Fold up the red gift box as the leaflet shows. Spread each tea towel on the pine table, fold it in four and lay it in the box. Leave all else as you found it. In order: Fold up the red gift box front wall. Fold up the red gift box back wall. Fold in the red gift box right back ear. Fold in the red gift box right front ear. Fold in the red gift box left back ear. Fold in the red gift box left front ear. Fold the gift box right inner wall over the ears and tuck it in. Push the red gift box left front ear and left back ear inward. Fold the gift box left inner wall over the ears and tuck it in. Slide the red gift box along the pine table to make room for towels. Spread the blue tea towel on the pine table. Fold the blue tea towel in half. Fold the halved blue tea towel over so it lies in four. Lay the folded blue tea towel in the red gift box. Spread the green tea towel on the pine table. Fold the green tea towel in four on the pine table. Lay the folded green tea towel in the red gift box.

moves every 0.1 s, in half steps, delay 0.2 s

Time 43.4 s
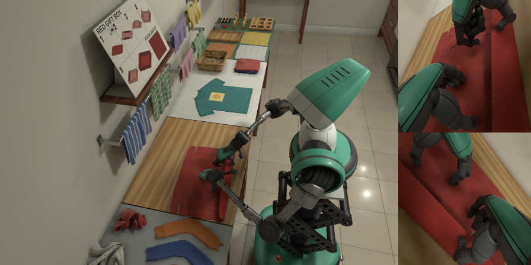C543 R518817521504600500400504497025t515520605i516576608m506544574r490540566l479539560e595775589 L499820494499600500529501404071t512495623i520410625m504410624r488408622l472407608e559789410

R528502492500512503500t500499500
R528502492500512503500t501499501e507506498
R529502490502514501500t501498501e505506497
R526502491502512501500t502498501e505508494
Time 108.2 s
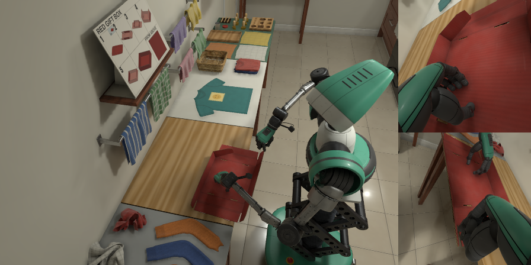C543 R575806538499600500418499443000t521544580i518548625m506543575r490540566l478539560e657739605 L518820489499600502522502402038t516474622i522422625m504419625r487417622l473415610e579790407

L470534501 B485500500
L473534501 B485500501
L475534502 B486500501
L477534499 B488500500
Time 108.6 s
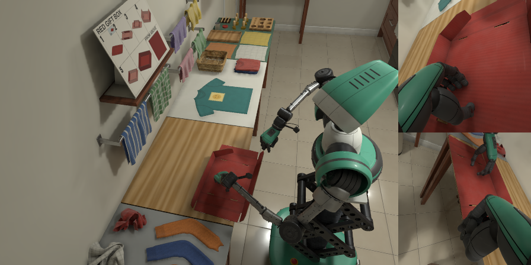C543 R581806536499600500418499443000t521544580i518548625m506543575r490540566l478539560e663739604 L518820489499600502522502402038t515473622i521422625m504419625r487417622l473415610e581789409

L484534497 B490500500
L487534497 B492500500
L493534496
B498500500
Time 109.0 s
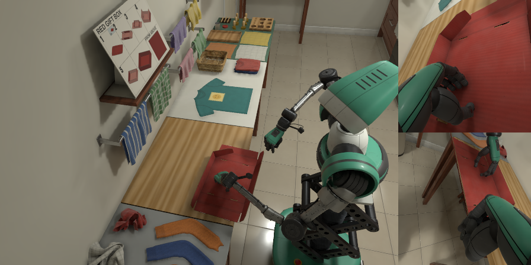C543 R585806534499600500418500443000t521544580i518548625m506543575r490540566l478539560e668739603 L518820489499600502522502403038t515473622i521422625m504419625r487417622l473415610e583787411

L500536494
L501536493
hold
hold
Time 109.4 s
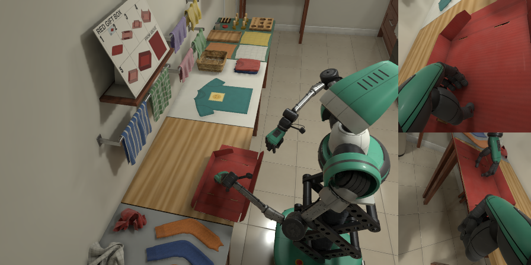C543 R586806534499600500418500443000t521544580i518548625m506543575r490540566l478539560e668739602 L518820489499600502522502403038t515474622i521422625m504419625r487417622l473415610e583787411

R492502494499500502500
R489502488497502503500
R487504484496502505500
R484506481495502506500
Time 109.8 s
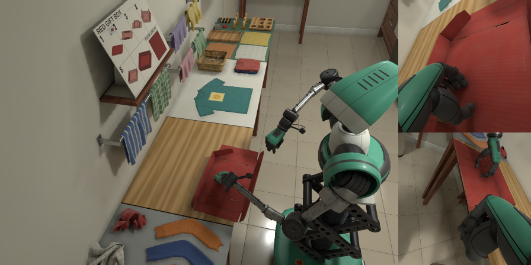C543 R586806533498600499418498443000t521544580i518548625m506543575r490540566l478539560e668740602 L518820489499600502522502403038t515474622i521422625m504419625r487417622l473415610e583787411

R482506477494504508500
R481506476495504509500
R482506475495504509500
R484508476495504509500
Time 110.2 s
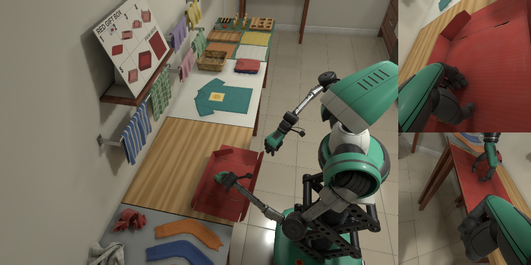C543 R583807528493600495417491445000t521544580i518548625m506543575r490540566l478539560e666745602 L518820489499600502522502403038t515474622i521422625m504419625r487417622l473415610e583787411

R484508476495504509500
R480506478495504509500
R478508479494504508500
R478510479494504508500
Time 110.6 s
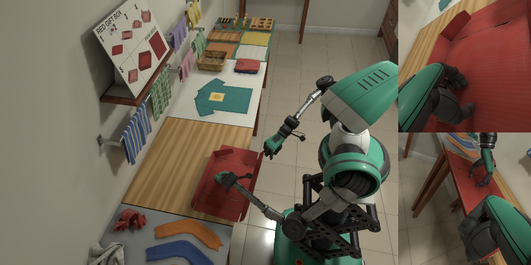C543 R580808523486599492416484448000t521544580i518548625m506543575r490540566l478539560e664751601 L518820489499600502522502403038t515474622i521422625m504419625r487417622l473415610e583787411

R478510479495504509500
R478510479495504509500
R477510478496502507500
R475512477
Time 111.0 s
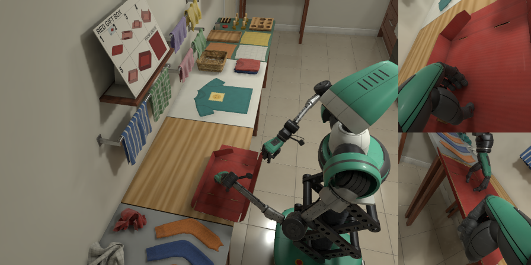C543 R576810519480597488416476451000t521544580i518548625m506543575r490540566l478539560e663757599 L518820489499600502522502403038t515474622i521422625m504419625r487417622l473415610e583787411

R472516477499500502500
R471516478
R470514486
R470508493
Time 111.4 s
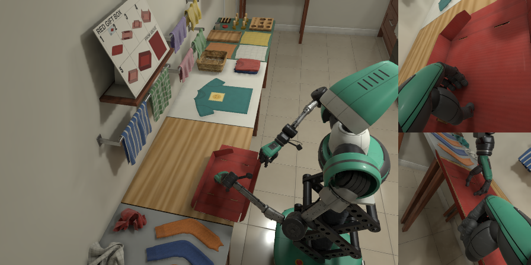C543 R571813514478597487416474452000t521544580i518548625m506543575r490540566l478539560e659766595 L518820489499600502522502403038t515474622i521422625m504419625r487417622l473415610e583787411

R470502501
R468498507
R465494510
R461494512
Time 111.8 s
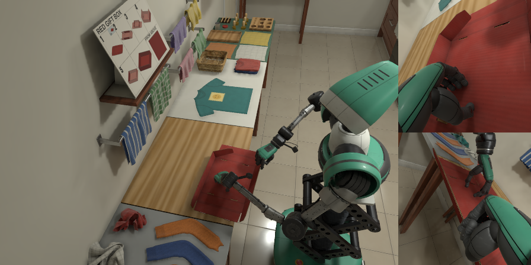C543 R566813513478597487416474452000t521544580i518548624m506543575r490540566l478539560e655769593 L518820489499600502522502403038t515474622i521422625m504419625r487417622l473415610e583787411

R464496512500502497500
R468500510502502494500i499502500
R471502510504504493500
R472500508505504491500
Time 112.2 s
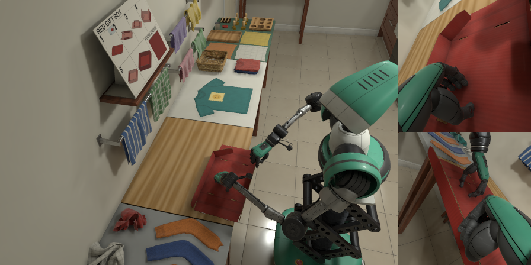C543 R559812515479597488416476452000t521544580i518546624m506543575r490540566l478539560e650770592 L518820489499600502522502403038t515473622i521422625m504419625r487417622l473415610e583787411

R472500508505504491500i499503501
R474502507505506491500i499503501
R475504508505506491500
R475508508505506491500i499505502
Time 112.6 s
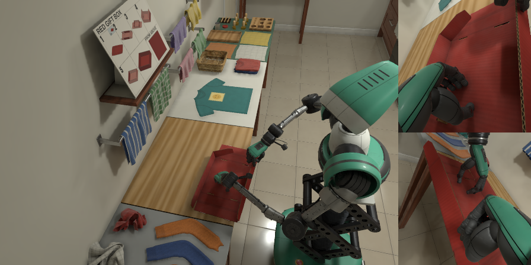C543 R555812516485599491413483454000t521543580i518544623m506543575r490540566l478539560e645771590 L518820489499600502522502403038t515473622i521422625m504419625r487417622l473415610e583787411

R475510508506506492500
R479510506505504494500
R482510506502504494500i498508503
R486510507501504496500i498510503
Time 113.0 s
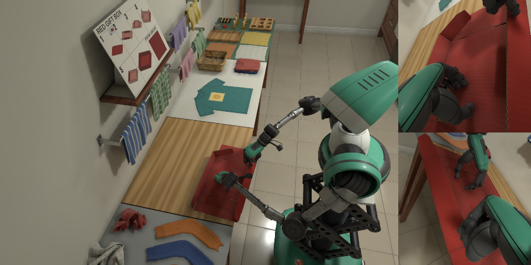C543 R552813517491599495411490457000t521544580i518543623m506543575r490540566l478539560e640773588 L518820489499600502522502403038t515473622i521422625m504419625r487417622l473415610e583787411

Ri498511504
R492506504i498510503
Ri498510503
Ri497513504
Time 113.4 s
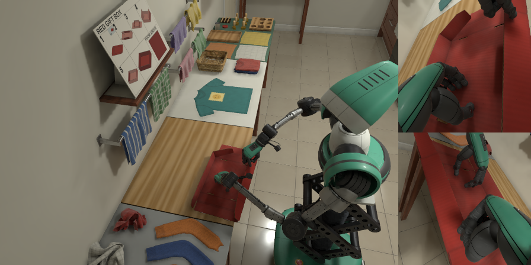C543 R551814518492600496410491458000t521544580i518543623m506543575r490540566l478539560e639773587 L518820489498600502522502403038t515473622i521422625m504419625r487417622l473415610e583787411

hold
Ri497514504
Ri497514504
Ri497515504
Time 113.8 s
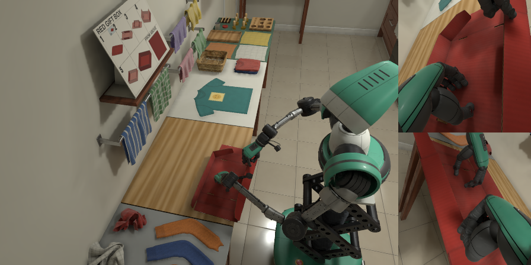C543 R551814518492600496410491458000t521544580i518544623m506543575r490540566l478539560e639773587 L518820489498600502522502403038t515473622i521422625m504419625r487417622l473415610e583787411

Ri497514504
hold
Ri497515504
Ri497516504
Ri497517504
Ri496518505
